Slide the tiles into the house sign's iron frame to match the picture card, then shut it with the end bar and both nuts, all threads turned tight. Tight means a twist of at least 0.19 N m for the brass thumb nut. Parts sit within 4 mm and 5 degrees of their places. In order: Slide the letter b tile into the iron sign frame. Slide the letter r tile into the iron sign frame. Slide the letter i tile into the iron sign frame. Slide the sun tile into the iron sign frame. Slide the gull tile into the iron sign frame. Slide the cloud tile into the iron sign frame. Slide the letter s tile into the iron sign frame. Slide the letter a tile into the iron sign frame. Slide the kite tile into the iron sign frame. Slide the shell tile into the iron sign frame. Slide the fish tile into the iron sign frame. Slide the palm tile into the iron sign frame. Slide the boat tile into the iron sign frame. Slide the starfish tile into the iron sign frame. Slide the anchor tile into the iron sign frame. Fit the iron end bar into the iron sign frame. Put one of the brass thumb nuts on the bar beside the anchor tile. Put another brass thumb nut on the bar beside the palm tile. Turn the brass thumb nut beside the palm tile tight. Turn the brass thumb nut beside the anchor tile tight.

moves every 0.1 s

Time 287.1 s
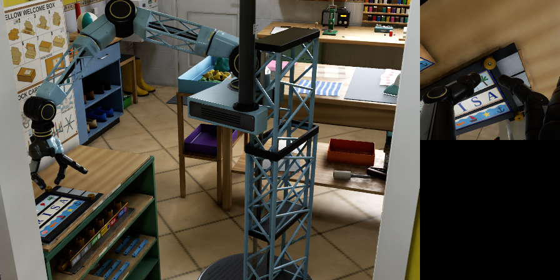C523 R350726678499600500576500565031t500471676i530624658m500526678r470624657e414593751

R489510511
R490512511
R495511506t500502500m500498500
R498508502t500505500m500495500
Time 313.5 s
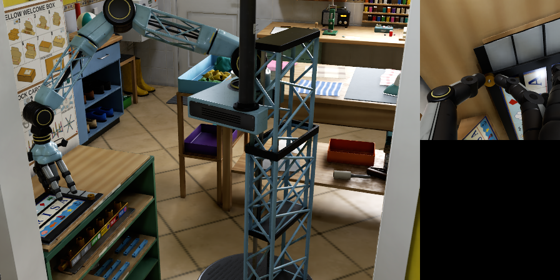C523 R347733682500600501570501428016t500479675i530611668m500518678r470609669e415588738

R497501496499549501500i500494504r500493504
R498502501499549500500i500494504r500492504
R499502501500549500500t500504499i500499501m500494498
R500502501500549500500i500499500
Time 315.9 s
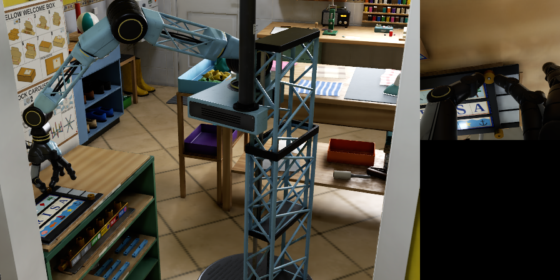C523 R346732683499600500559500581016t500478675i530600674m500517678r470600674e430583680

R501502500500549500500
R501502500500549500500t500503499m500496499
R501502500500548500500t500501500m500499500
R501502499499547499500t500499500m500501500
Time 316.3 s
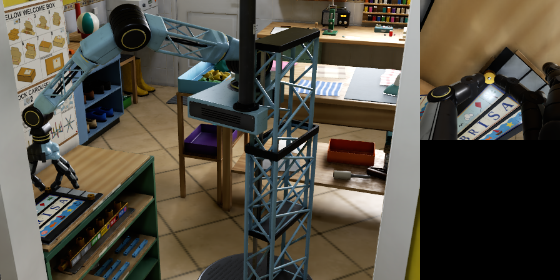C523 R346732682499600500598501522016t500479675i530600674m500518678r470600674e433587671

R501502500500533499500t500498500
R501502500500514500500
Rt500498500m500501499
R501502500500500500500t500495500m500503499
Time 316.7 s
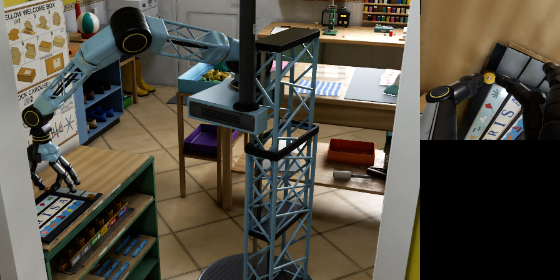C523 R346732682499600500600501501020t500477675i530600674m500520678r470600674e434589668

Rt500493501i500510494m500507500r500510494
Rt500492501i500517490m500508501r500516490
R500499501500496500500t500496501i500519488m500505501r500519488
R500499501500481500500t500499500i500515489m500501500r500515489
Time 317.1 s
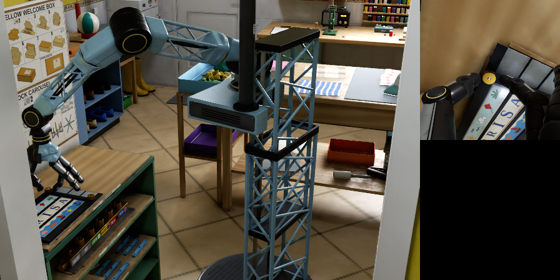C523 R346733682499600500600501506033t500470676i530617664m500527678r470617664e434589669

R500500501500464500500t500502500i500509493r500510492
R501500501500454500500t500502500i500506495
R501499501500452500500r500504497
R500500501500452500500
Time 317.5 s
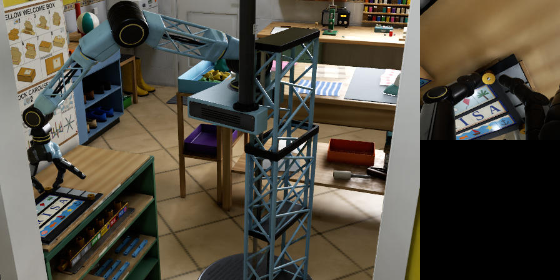C523 R347733682499600500575500566031t500472676i530624657m500526678r470624657e431585676

R500500500500452500500
R500500500500451500500
R501499501500450500500
R500499501500450500500t500504500m500497500
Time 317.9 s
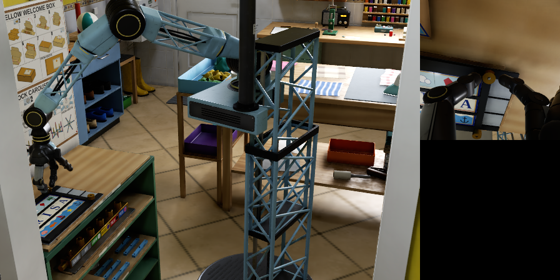C523 R346733683499600500511500599031t500472676i530624657m500526678r470625657e428581685

R500499501500450499500t500505500m500496500
R500500500500449499500t500505500m500496500
R500500500500449500500t500505500m500496500
R500500501500476500500t500502500m500496500
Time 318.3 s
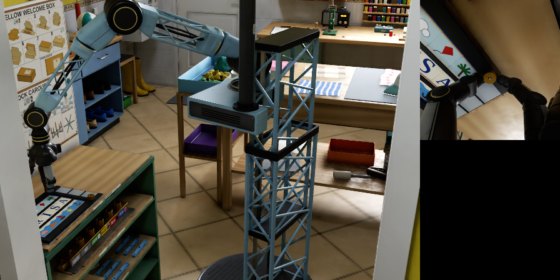C523 R346733682500600500442500582022t500476676i530624657m500522678r470625657e425579694

R500499501500517500500t500499500m500496500
R501500500500544500500m500496500
R501500500500551500500t500500499m500499500
R501500500500552500500t500504499i500499501m500497499r500499501
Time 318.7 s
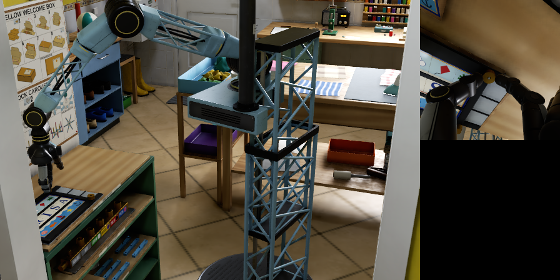C523 R346733683500600500499500600021t500475676i530624657m500519678r470625657e427580689

R501500500500551501500t500507498i500494505m500493497r500495504e509507473
R500500500500550501500i500493506r500492507
R500500500500549500500i500493506r500492507
R500500500500549500500i500492506r500492506
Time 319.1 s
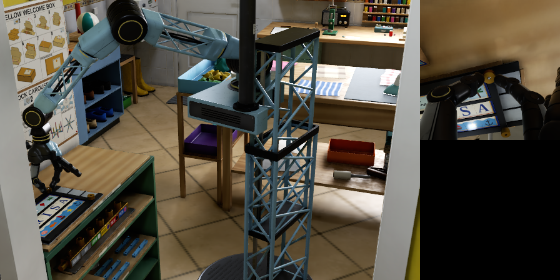C523 R346733682500600500567500574016t500478675i530618663m500517677r470617664e430583679

R500501500500548500500i500492506r500494505
R500501500500548500500t500502499i500497502m500497499r500499501
R500501500500547500500t500499500i500504497m500499500r500504497
R500501500500535500500m500501500
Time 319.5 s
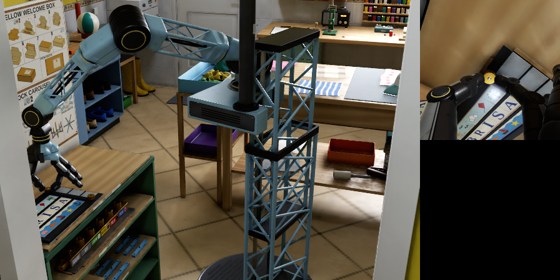C523 R346733682500600500599500514018t500477675i530615665m500518677r470616665e433587671

R501501500501500500500r500503498
R500501501501469500500t500499500i500502498m500501500
R500500501500455500500t500498500m500501500
R501500501500452500500t500495500m500504500
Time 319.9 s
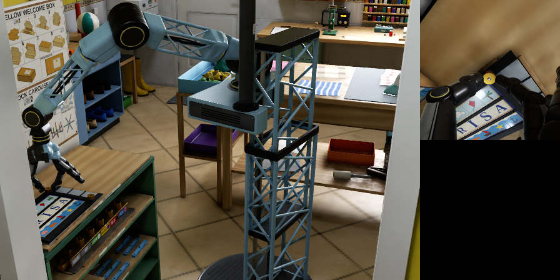C523 R346733683499600500584500554021t500475676i530617663m500520677r470618663e432586674

R501500501500451500500t500493500i500504497m500507500r500504497e493492518
R500500500500450499500t500493500i500505496m500507500r500505496
R500499500500450500500t500497500i500505496r500505495
R500499501500450500500t500500501i500504497m500502501r500504496
